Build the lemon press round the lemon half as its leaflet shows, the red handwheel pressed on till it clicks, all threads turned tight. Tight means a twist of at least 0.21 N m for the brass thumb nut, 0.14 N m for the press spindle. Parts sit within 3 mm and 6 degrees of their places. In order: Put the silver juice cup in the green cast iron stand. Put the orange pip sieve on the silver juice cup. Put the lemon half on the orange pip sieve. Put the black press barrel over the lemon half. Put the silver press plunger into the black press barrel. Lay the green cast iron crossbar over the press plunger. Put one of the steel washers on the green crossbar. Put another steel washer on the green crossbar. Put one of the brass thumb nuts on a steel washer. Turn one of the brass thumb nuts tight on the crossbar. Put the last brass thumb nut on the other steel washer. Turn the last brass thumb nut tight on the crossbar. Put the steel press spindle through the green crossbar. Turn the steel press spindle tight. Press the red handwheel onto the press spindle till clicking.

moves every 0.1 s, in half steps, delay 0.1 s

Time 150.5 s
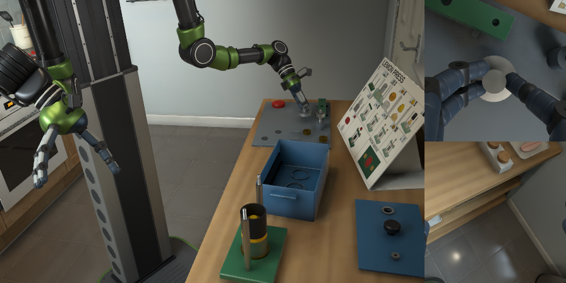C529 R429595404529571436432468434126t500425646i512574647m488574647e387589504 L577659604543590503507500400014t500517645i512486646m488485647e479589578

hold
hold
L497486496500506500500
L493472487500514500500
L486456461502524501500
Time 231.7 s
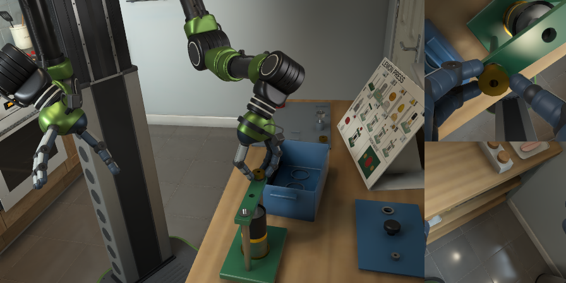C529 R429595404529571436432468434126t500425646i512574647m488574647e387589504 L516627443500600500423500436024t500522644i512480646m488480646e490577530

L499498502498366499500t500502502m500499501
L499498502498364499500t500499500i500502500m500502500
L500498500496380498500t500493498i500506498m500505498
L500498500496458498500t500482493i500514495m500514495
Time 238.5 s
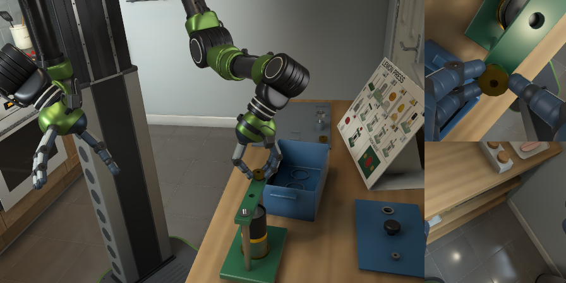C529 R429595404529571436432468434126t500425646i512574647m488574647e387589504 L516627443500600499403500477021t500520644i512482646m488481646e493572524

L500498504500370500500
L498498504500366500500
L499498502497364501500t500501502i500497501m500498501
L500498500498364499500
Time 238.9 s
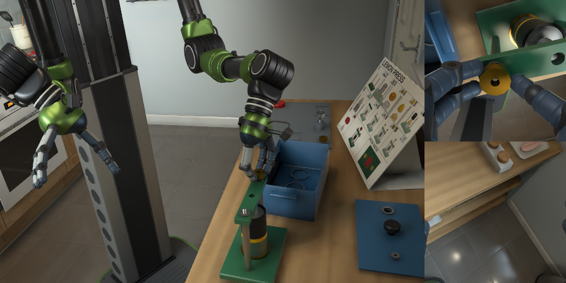C529 R429595404529571436432468434126t500425646i512574647m488574647e387589504 L516627443500600501446501416025t500523644i512480646m488480646e488579533

L501498498496380498500t500502501i500501501m500502501
L500498500496456498500t500493498i500506499m500506499
L499498502498544499500t500483494i500514496m500514496
L498500504500608500500t500496499i500503499m500503499
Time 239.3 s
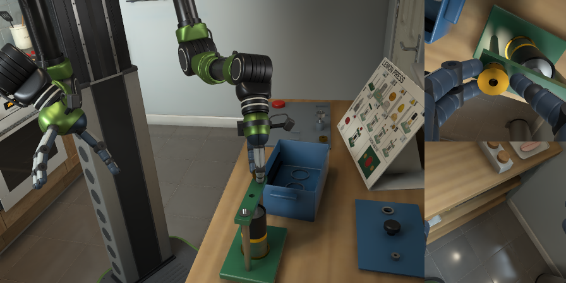C529 R429595404529571436432468434126t500425646i512574647m488574647e387589504 L516627443500600500497500400023t500521645i512480647m488481647e482583539

L499498502500630500500t500492498i500507498m500506498
L499498502497636501500t500492497m500506498
L498498504497638501500t500494498i500505498m500505498
L498498504499638502500t500498500i500501500m500501500
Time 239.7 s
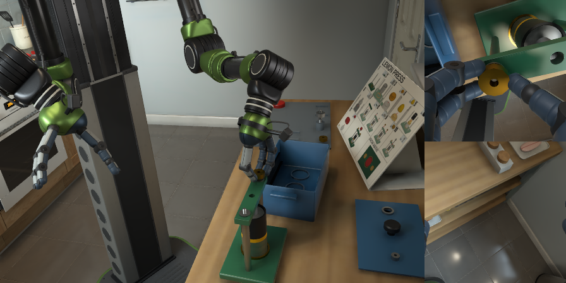C529 R429595404529571436432468434126t500425646i512574647m488574647e387589504 L516627443501600500429500430020t500519645i512482646m488483646e488579533

L498498504501630503500t500501500i500499500m500499500
L496498503501590503500t500503500i500497500m500497500
L496498503501548503500t500503500i500496500m500496500
hold
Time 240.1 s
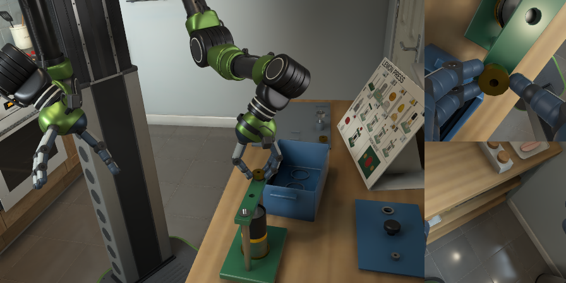C529 R429595404529571436432468434126t500425646i512574647m488574647e387589504 L516627443500600499400500492025t500522645i512479646m488480646e494571522

Lt500501500
hold
L501498503500492500500
L502498501500454500500
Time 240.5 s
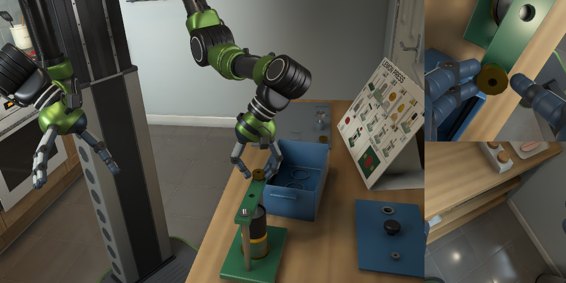C529 R429595404529571436432468434126t500425646i512574647m488574647e387589504 L516627443499600499400499494028t500523645i512478647m488478646e494571521

L502498501500410500500
L499498502500378500500i500499500m500499500
L498498504500366500500t500501500
L498498504498364499500
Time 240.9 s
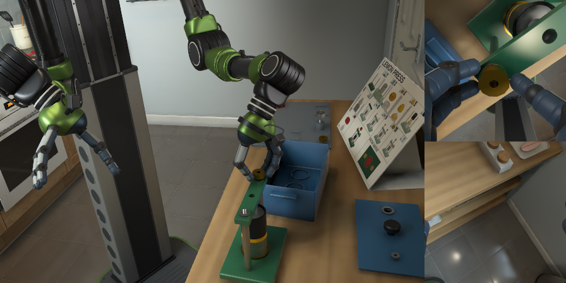C529 R429595404529571436432468434126t500425646i512574647m488574647e387589504 L516627442500600500417500444029t500523645i512477647m488478646e491575528

L501498503498364499500i500501500
L502498501498366499500t500496499i500504499m500503499
L501498498498380499500t500498501i500503500m500503500
L500498500496456498500t500497501i500504500m500504500
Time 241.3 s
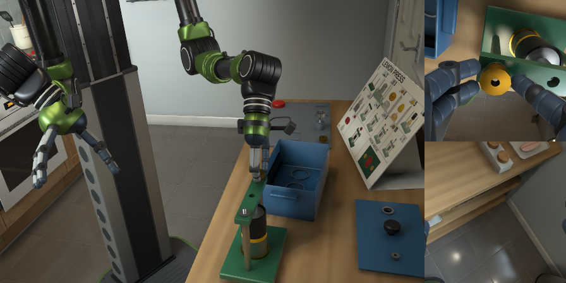C529 R429595404529571436432468434126t500425646i512574647m488574647e387589504 L516627443500600501485501401027t500523645i512479646m488478646e484582537

L497498501498544499500t500494498i500505499m500505499
L498500504499608497500t500483493i500514495m500514495
L499500502498632499500t500481491i500515494m500515494
L498498504497636501500t500485494i500511496m500511496
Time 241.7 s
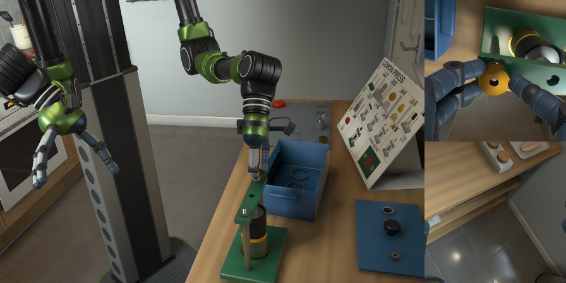C529 R429595404529571436432468434126t500425646i512574647m488574647e387589504 L516627443501600500463501407020t500519644i512483646m488482646e484582537

L498496504499638502500t500487495i500509497m500510497
L498496504499638502500t500490497i500507498m500508498
L498496504501622503500t500493498i500505499m500506499
L499496502501544503500t500497499i500502499m500502499
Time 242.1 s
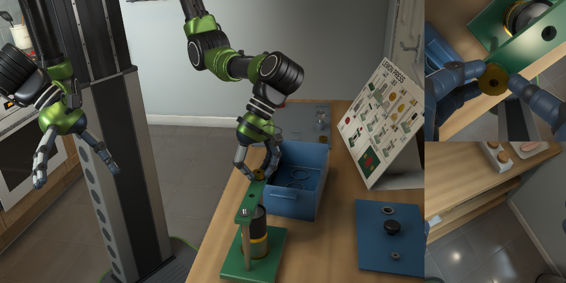C529 R429595404529571436432468434126t500425646i512574647m488574647e387589504 L516627443501600499406500465020t500519644i512483646m488481646e491575528

L499498502502456501500t500501500i500499500m500499500
L499498502500394500500t500502500i500498500m500498500
L501498503500370500500i500498500
L501498503497366501500
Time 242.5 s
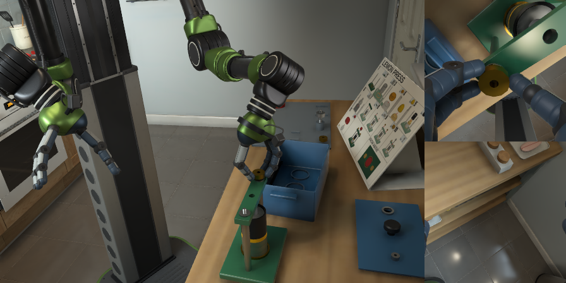C529 R429595404529571436432468434126t500425646i512574647m488574647e387589504 L516627443501600500417501444024t500522644i512481646m488479646e491575528

L501498503497364501500t500498499i500502499m500502499
L499498502498364499500t500497499
L500498500498380499500t500502501i500501501m500502501
L500498500498456499500t500493498i500504499m500505499
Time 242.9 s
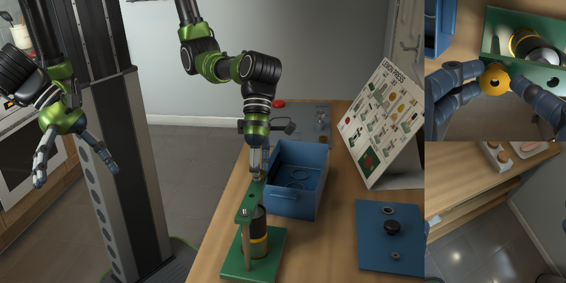C529 R429595404529571436432468434126t500425646i512574647m488574647e387589504 L516627443500600501485501401023t500521644i512481645m488481645e484582537

L497498501498544499500t500482494i500513496m500513496
L496500503498606499500t500474487i500521491m500520491
L498498504498630499500t500481492i500516494m500514495
L498498504498636499500t500483494i500515495m500513496
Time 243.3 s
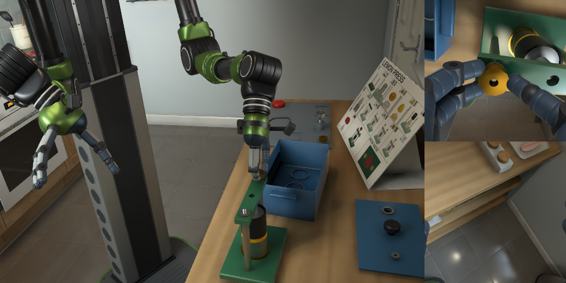C529 R429595404529571436432468434126t500425646i512574647m488574647e387589504 L516627443500600500462500407019t500519643i512482645m488483645e484582537

L498498504499636502500i500514495
L498498504499636502500t500485495i500513496m500512496
L498498504501622503500t500489496i500510497m500508497
L498498504501544503500t500496499i500503499m500503499
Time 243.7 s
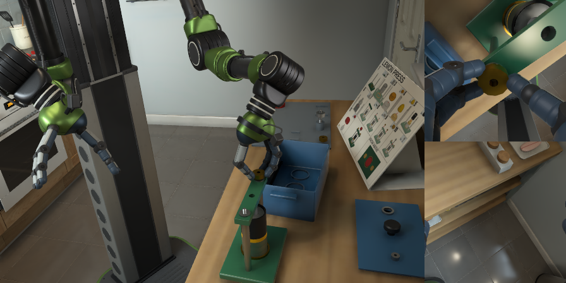C529 R429595404529571436432468434126t500425646i512574647m488574647e387589504 L516627443500600499404500473019t500519644i512482646m488483646e493573525

L499498502502456501500t500501500i500499500m500499500
L501498503500392500500t500502500i500498500m500498500
L501498503500370500500
L501498503498364499500
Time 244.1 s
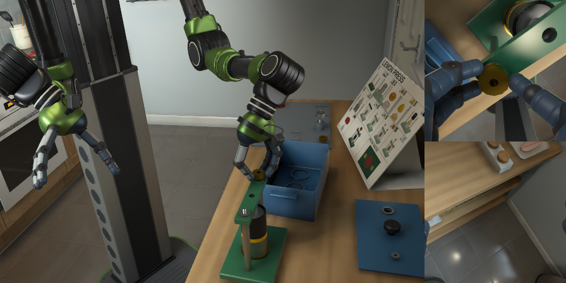C529 R429595404529571436432468434126t500425646i512574647m488574647e387589504 L516627443500600500417500444024t500522644i512480646m488481646e491575528

L502498501498364499500t500502501i500499501m500499501
L502500501498364499500t500501502i500498501m500498501
L501498498498380499500t500503502i500502501m500502501
L500498500496456498500t500494499i500505499m500505499
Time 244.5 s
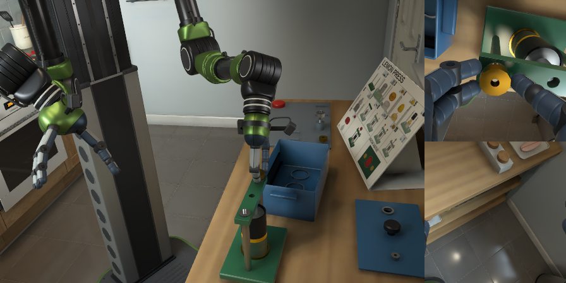C529 R429595404529571436432468434126t500425646i512574647m488574647e387589504 L517627443500600501485501401028t500523646i512479647m488479647e484582537

L497498501496544498500t500482493i500514495m500514495
L498500504498606499500t500474488i500519492m500521492
L499498502500630500500t500481492i500514495m500515494
L498496504499636502500t500488496i500508498m500510497
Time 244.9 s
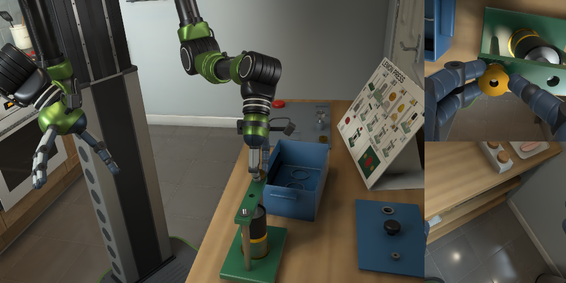C529 R429595404529571436432468434126t500425646i512574647m488574647e387589504 L516627443501600500454500411019t500519644i512483645m488482646e486581535

L498496504499638502500t500491497i500506498m500508497
L498496504499638502500t500497499i500502499m500503499
L498496504499630502500t500500499i500500499m500499500
L498496504501592503500t500501500i500498500m500498500
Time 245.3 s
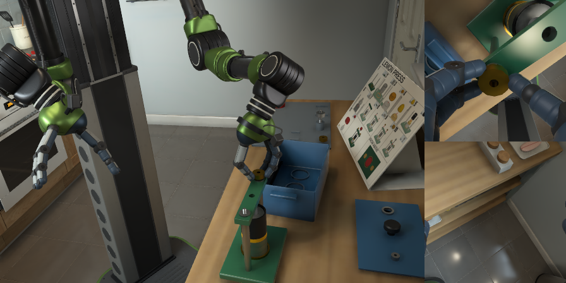C529 R429595404529571436432468434126t500425646i512574647m488574647e387589504 L516627443501600499403500474022t500521644i512482646m488481646e493573525

Lt500501500i500498500m500498500
Lt500501500
L497498505
L498498504500500500500
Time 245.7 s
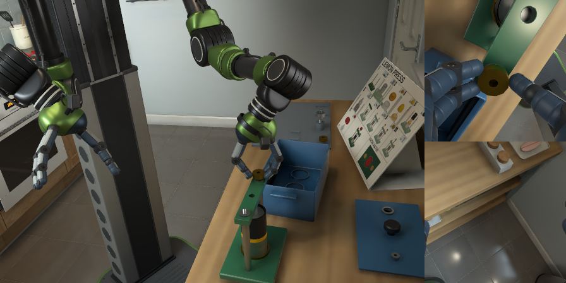C529 R429595404529571436432468434126t500425646i512574647m488574647e387589504 L516627443499600500400499494025t500522644i512480646m488479646e494571521

L498498504500492500500
L501500503500454500500t500499500
L501500503500410500500
L501500503500378500500
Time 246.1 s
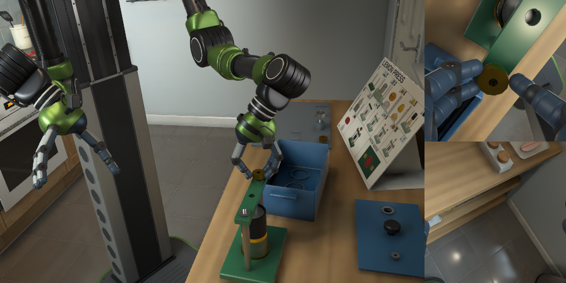C529 R429595404529571436432468434126t500425646i512574647m488574647e387589504 L516627443500600500402500479025t500522644i512480646m488479646e494571522

L499498502498368499500i500499500m500499500
L499498502498366499500
L501498503498364499500t500501501i500499501m500500501
L502498501498364499500i500499501
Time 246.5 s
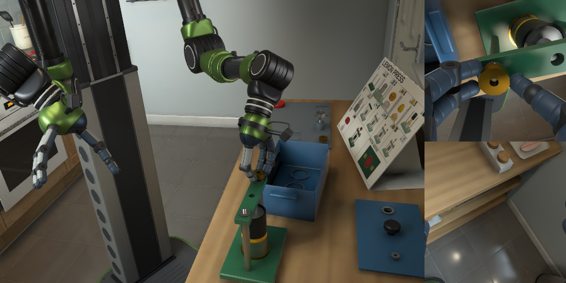C529 R429595404529571436432468434126t500425646i512574647m488574647e387589504 L516627443500600501456501410026t500522645i512479646m488478646e486580535

L500498500496380498500t500502501i500503501m500503500
L500498500496458498500t500494498i500505499m500506498
L497498501498544499500t500483494i500513496m500513496
L498500504500608500500t500474488i500519492m500519492
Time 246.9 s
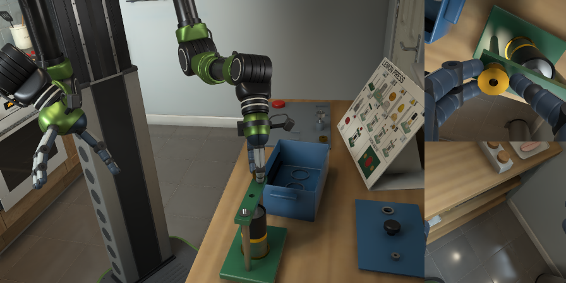C529 R429595404529571436432468434126t500425646i512574647m488574647e387589504 L516627443501600500490500400021t500520644i512481646m488482646e483582539

L498498504500630500500t500481492i500515494m500514495
L498498504499636502500
L498496504499638502500t500487496i500511497m500509497
L498496504499638502500t500496499i500504499m500503499
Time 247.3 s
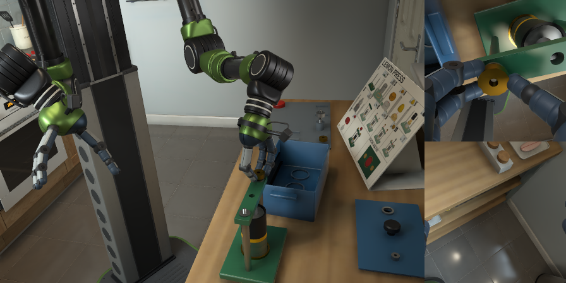C529 R429595404529571436432468434126t500425646i512574647m488574647e387589504 L516627443501600500429501430019t500519644i512482646m488483646e488579533

L498496504499624502500t500501500i500499500m500499500
L499498502499546502500t500502500i500498500m500498500
L499498502501458503500i500498500m500498500
L499498502501394503500
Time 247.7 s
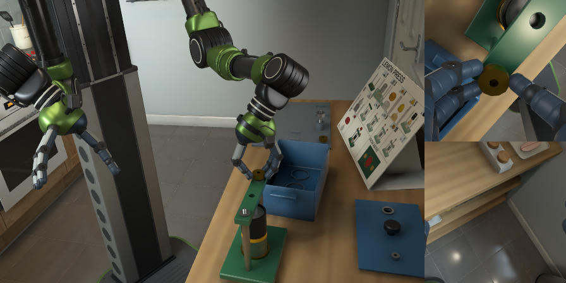C529 R429595404529571436432468434126t500425646i512574647m488574647e387589504 L516627443500600499403500476024t500522644i512480646m488481646e493573524

L500498504499370502500
L500498504500366500500
L499498502498364499500t500502501m500499500
L500498500498364499500t500501501i500499500
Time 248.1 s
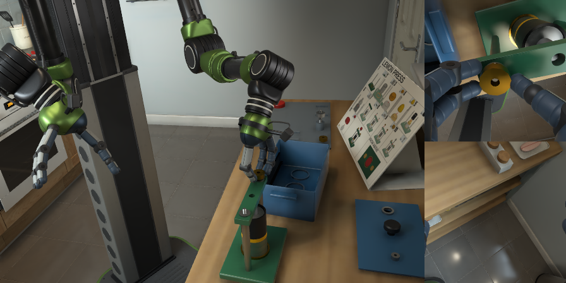C529 R429595404529571436432468434126t500425646i512574647m488574647e387589504 L516627443500600501447500415026t500522644i512479646m488480646e488579533

L501498498498380499500t500502501i500503500m500502501
L500498500498458499500t500494498i500505499m500504499
L497498501498544499500t500484494i500513496m500512496
L498500504498608499500t500497499i500502499m500502499
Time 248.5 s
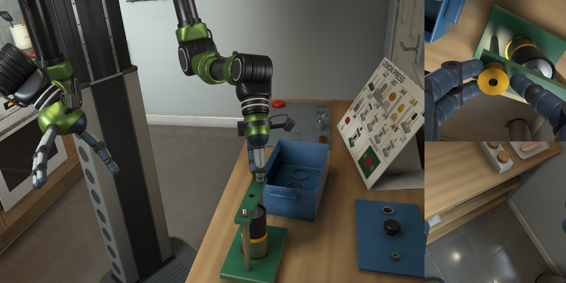C529 R429595404529571436432468434126t500425646i512574647m488574647e387589504 L516627443500600500490500400021t500520644i512482646m488482646e483582538

L499498502498630499500t500491497i500508498m500508498
L498498504497636501500t500482493i500514495m500514495
L498498504499638502500t500481492i500515495m500515495
L498498504501638503500t500485494i500512496m500512496
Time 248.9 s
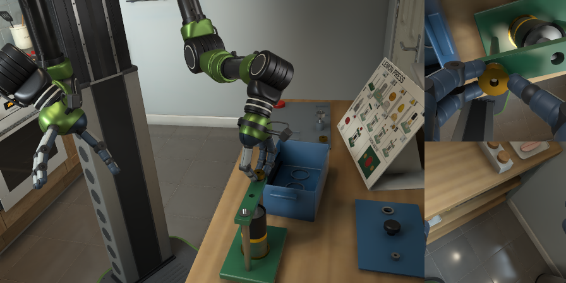C529 R429595404529571436432468434126t500425646i512574647m488574647e387589504 L516627443501600499429500430019t500519644i512483646m488483645e488579533

L498496504501622503500t500490497i500508498m500508498
L498496504501546503500t500497499i500503499m500503499
L499496502499458502500t500501500i500499500m500499500
L499498502500394500500t500502500i500498500m500498500
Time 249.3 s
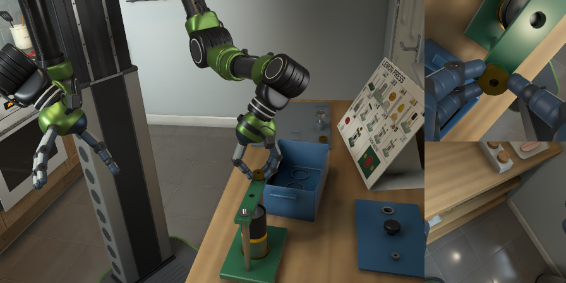C529 R429595404529571436432468434126t500425646i512574647m488574647e387589504 L516627443500600499405500470021t500520644i512482646m488482646e492574525

L499498502500370500500i500498500
L499498502500364500500
L501498503497364501500t500498500i500501500m500501500
L502498501498364499500
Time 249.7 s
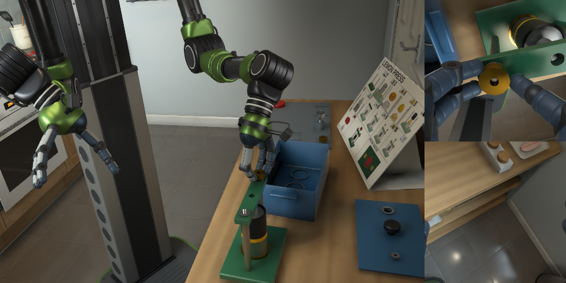C529 R429595404529571436432468434126t500425646i512574647m488574647e387589504 L516627443500600501447501415025t500522644i512480646m488480646e488579533

L500500500498380499500t500502501i500499500m500499500
L500498500498456499500t500492498i500507498m500507498
L499500502498544499500t500481493i500515495m500515495
L498500504498608499500t500474487i500522491m500522491
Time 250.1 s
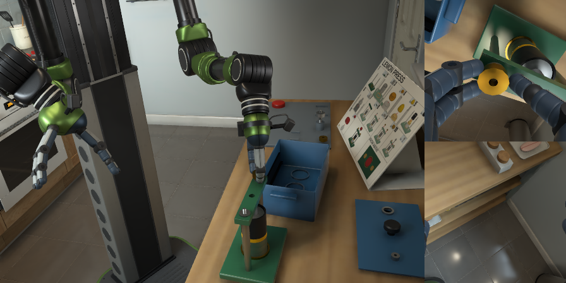C529 R429595404529571436432468434126t500425646i512574647m488574647e387589504 L516627442500600500497500400022t500520644i512481646m488481646e482583539

L498498504498632499500t500479490i500518493m500516494
L498498504497638501500t500478490i500519493m500517494
L498498504499638502500t500484494i500514495m500512496
L498498504499638502500t500495499i500505499m500504499
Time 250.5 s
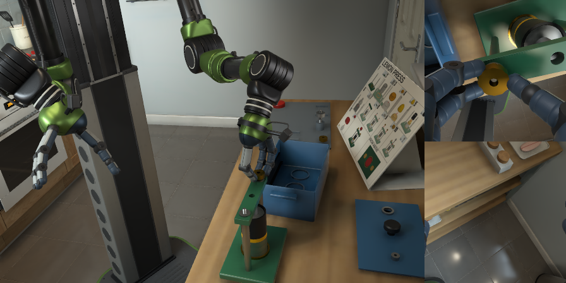C529 R429595404529571436432468434126t500425646i512574647m488574647e387589504 L516628443501600499422500438019t500519644i512482646m488483645e489578531

L498496504501630503500t500501500i500499500m500499500
L496496503501592503500t500502500i500498500m500498500
L496498503501548503500i500498500m500498500
hold
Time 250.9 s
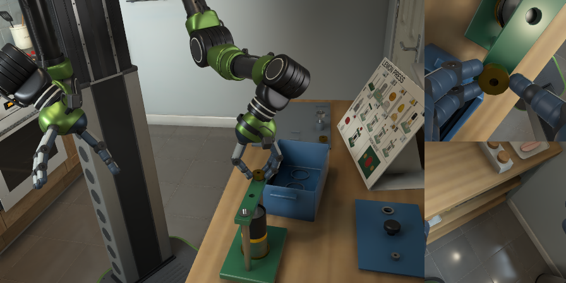C529 R429595404529571436432468434126t500425646i512574647m488574647e387589504 L516627443500600499400500491024t500521644i512479646m488481646e494572523

L498498504
Lt500499500
L499498502500492500500
L499498502500456500500i500501499m500501499
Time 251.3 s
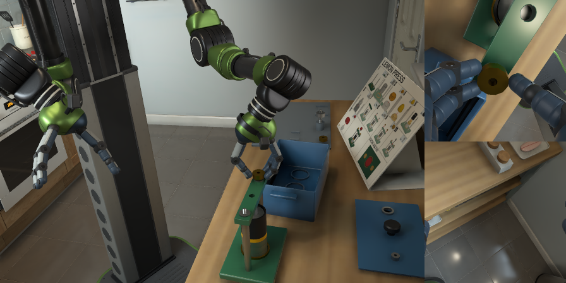C529 R429595404529571436432468434126t500425646i512574647m488574647e387589504 L516627443499600499400499494025t500521644i512479646m488480646e494571521

L501500503500414500500
L501500503500384500500
L501498503500372500500
L499498502498370499500t500499499
